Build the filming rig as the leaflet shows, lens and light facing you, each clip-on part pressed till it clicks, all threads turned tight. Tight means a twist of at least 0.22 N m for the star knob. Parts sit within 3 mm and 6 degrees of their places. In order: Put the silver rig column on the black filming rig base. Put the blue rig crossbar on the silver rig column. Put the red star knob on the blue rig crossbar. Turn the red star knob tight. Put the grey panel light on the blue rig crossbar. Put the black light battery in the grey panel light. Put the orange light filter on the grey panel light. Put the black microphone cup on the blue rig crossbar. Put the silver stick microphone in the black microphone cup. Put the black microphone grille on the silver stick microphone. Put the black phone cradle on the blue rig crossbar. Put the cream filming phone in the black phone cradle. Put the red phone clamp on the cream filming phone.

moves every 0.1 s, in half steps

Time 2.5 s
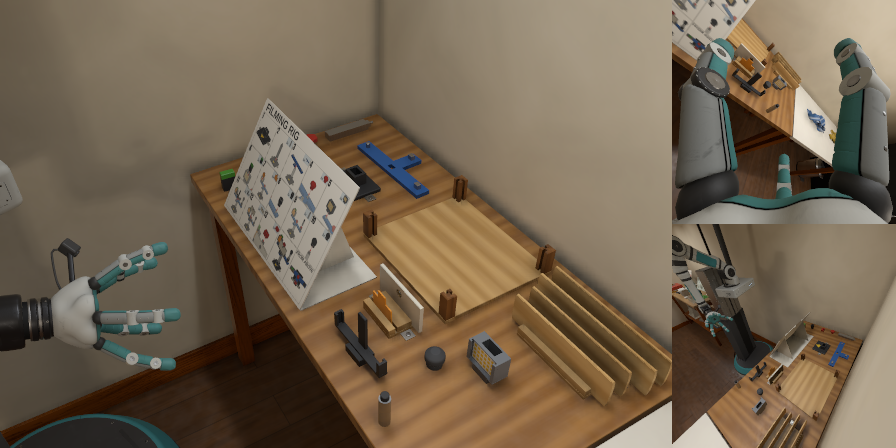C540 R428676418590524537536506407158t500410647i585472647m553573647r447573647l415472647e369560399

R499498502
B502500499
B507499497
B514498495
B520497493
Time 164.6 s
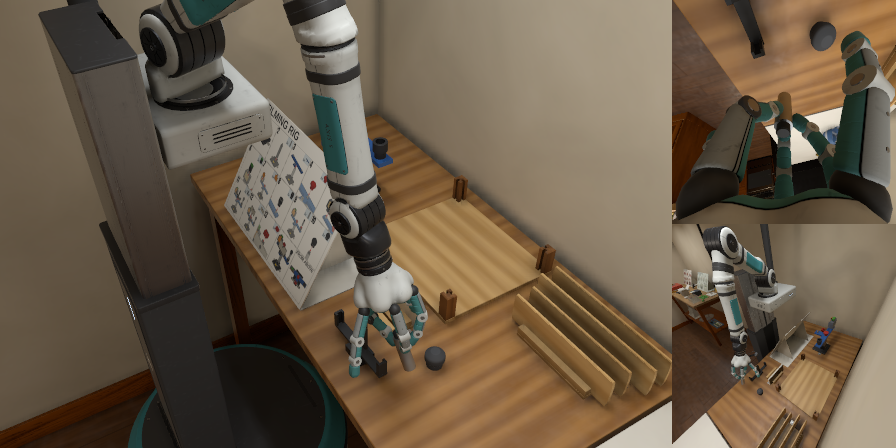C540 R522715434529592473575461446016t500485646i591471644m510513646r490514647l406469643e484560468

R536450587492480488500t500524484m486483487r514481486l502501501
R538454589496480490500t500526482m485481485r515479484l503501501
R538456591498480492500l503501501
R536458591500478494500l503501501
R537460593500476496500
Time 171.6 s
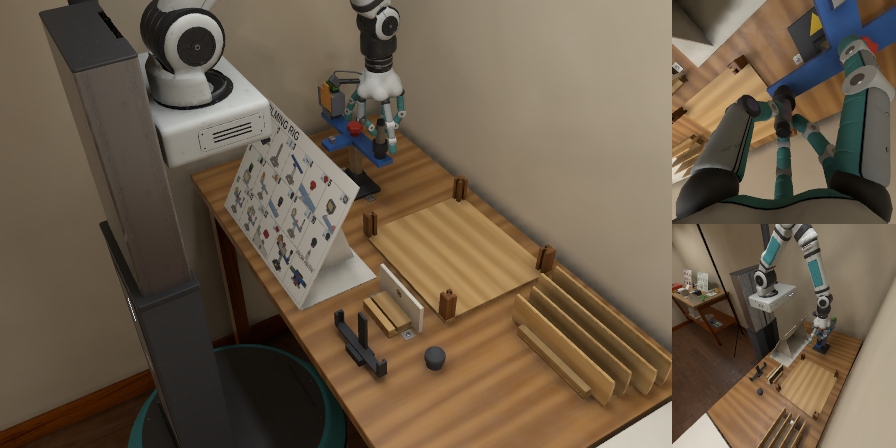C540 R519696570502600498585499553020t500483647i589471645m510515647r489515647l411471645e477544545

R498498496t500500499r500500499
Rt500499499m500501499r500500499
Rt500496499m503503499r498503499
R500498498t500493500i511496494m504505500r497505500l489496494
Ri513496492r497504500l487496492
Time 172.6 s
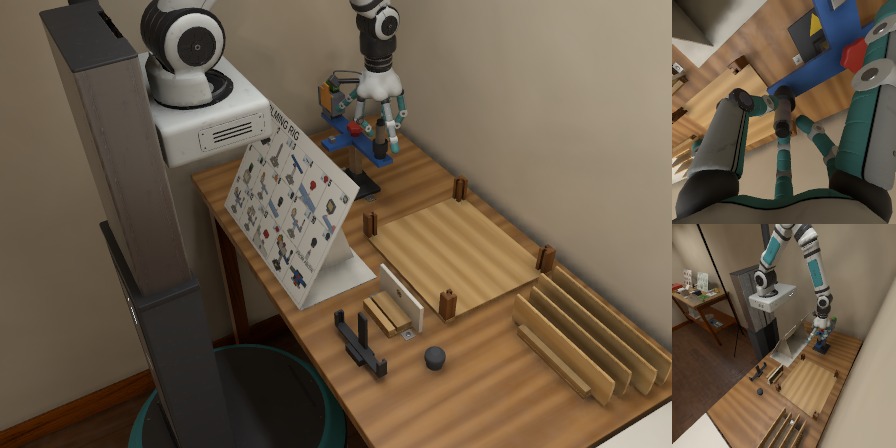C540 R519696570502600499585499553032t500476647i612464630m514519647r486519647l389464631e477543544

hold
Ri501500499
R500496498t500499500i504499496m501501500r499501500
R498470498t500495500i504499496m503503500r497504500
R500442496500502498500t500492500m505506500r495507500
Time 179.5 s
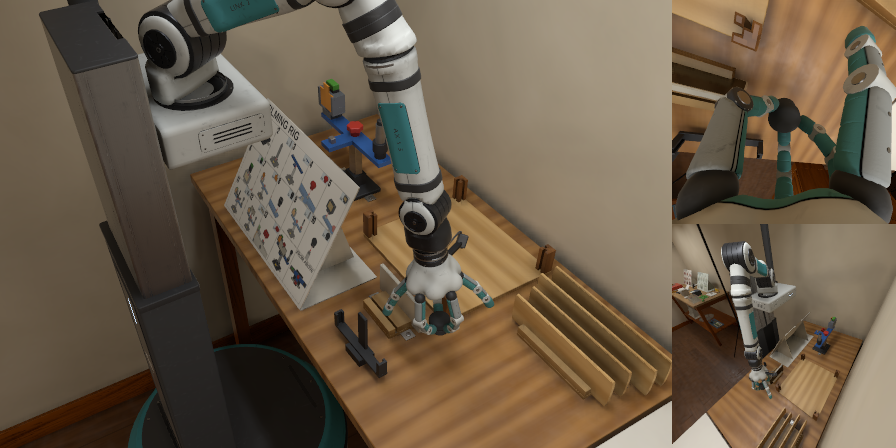C540 R541728456518598491494492401033t500476645i594469643m515520646r486520646l405469642e500571478

R504452568481476470500t500524485m486481487r513482488l505502503
R504454576483472470500t500521488i496501502m488483489r511484490l504501502
R500454586483468474500t500523486i498500501m486481488r513482488l503501501
R497452596485464480500t500526483i499500500m485479485r515480486
R493452598488460488500t500527482m484478484r515479485
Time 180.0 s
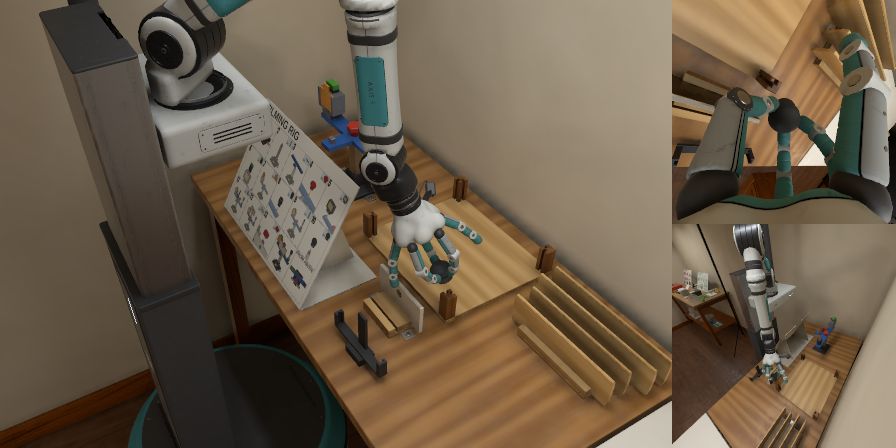C540 R542715478544588485518474405032t500477645i590471645m514520646r486520646l411471645e498559493

R489452598488458494500
R487454598488456498500t500527483i499500500
R487456600490454502500
R487456600490454504500
R485456598490452504500
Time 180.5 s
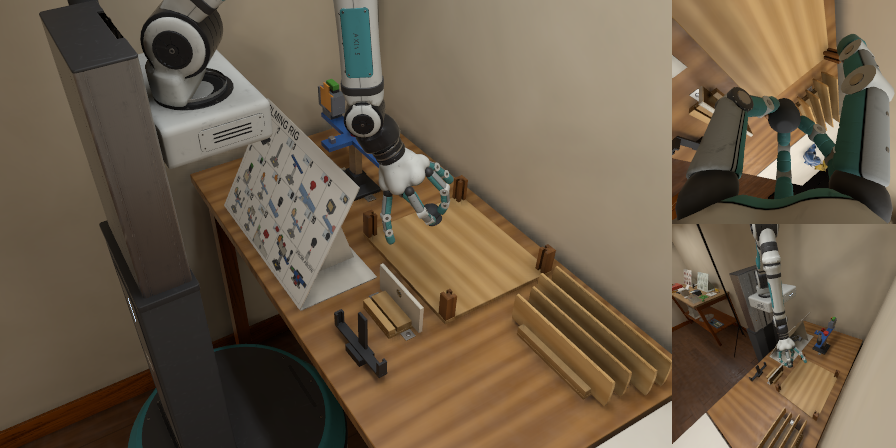C540 R539703505550587495554464424032t500477645i588471645m514520646r486520646l411471645e491548510

R485456598490450506500
R483456599488450506500
R481456599488450506500
R479456599490450508500
R475456597490450514500
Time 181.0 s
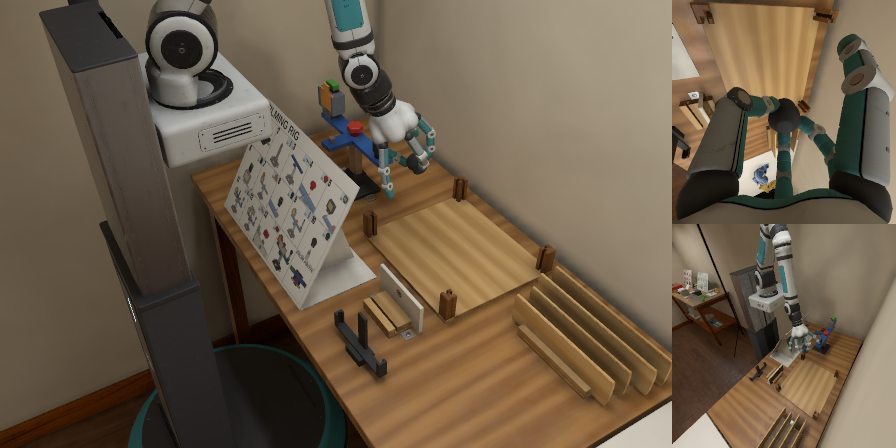C540 R534691533544590507584462462032t500477645i588471645m514520646r486520646l411471645e477538523

R473456595488452516500
R470458591486452518500
R466460589485454522500
R464464585485456524500
R466468581485456526500
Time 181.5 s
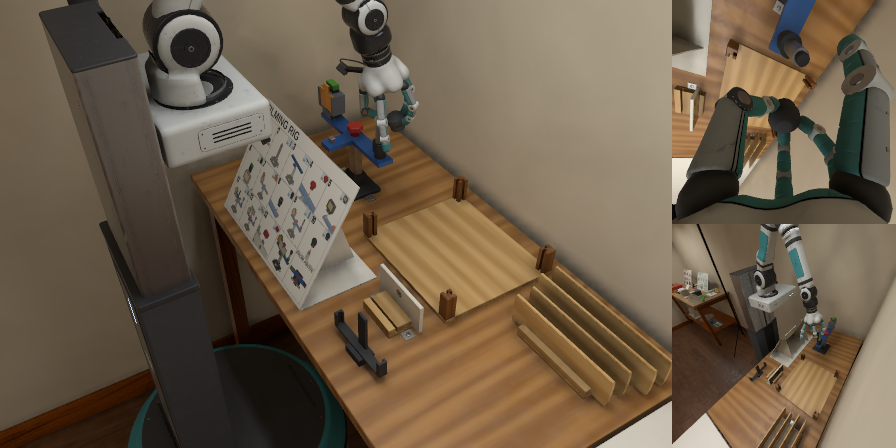C540 R525680558523597509597477507032t500477645i588471645m514520646r486520646l411471645e464532530

R472478567485458526500
R477492551485462526500
R487512530489472522500
R494526512492484514500
R498520500496492508500t500524485m485479485r515480486l501500501
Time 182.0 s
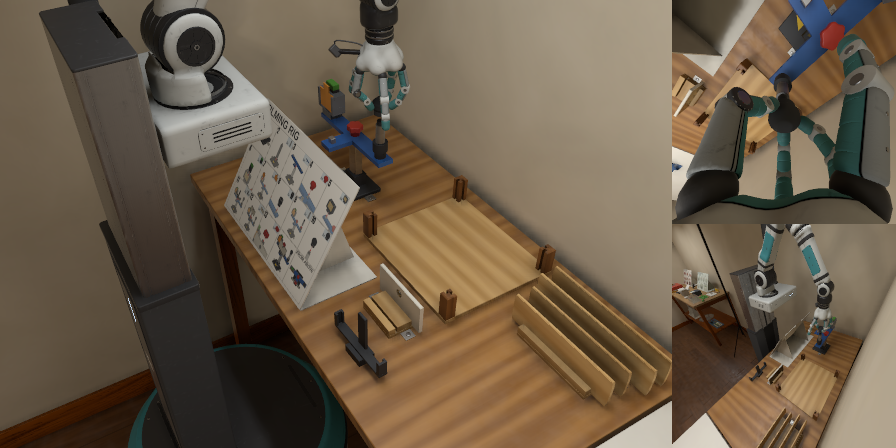C540 R519681570501600500593499538032t500477645i588471645m514520646r486520646l411471645e468536538

R500506496500498502500t500519490i499501501m488484490r512484490
R500498496t500518490i500501500r511485491
hold
hold
hold
R500498496
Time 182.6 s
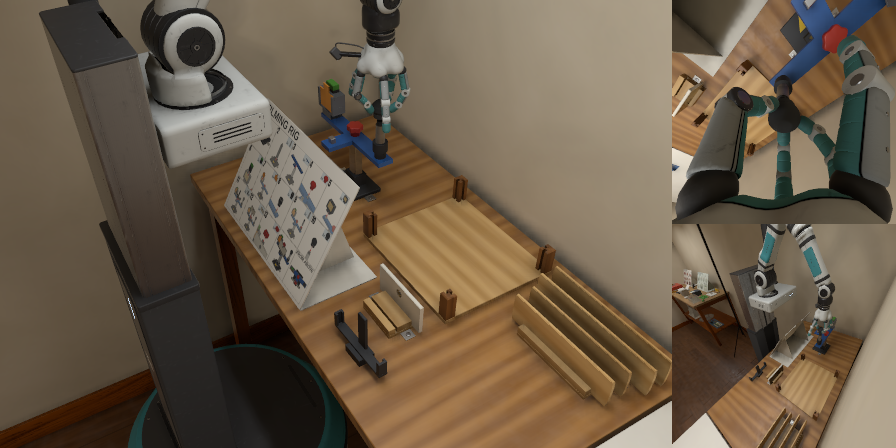C540 R519682570500600500592500539033t500477645i588472645m514520646r485520646l412471646e469536538

R500500494
hold
hold
R500498498
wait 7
R498502496
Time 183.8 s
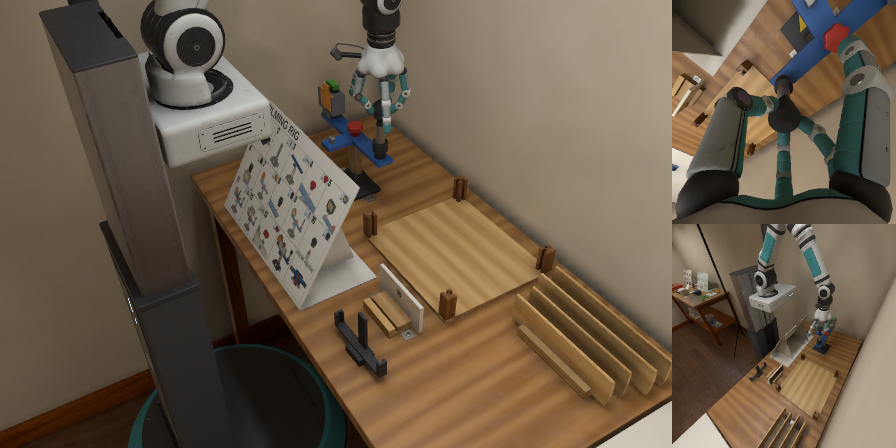C540 R519682570500600500592500539033t500477645i588472645m514520646r485520646l412471646e469536538

R498506496502500500500
R498510496
R498510496
R498510498
R498510498
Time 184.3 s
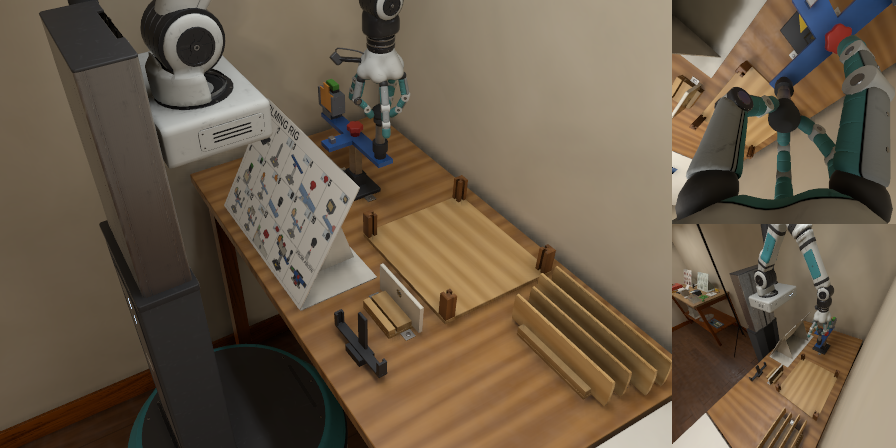C540 R519685569500600501592500539033t500477645i588472645m514520646r485520646l412471646e470538539

R500510498
R500510496
R500510496
R498512496t500521488i501499500m487481488r513483489l499500499
R498516498t500524486m486479486r515481487
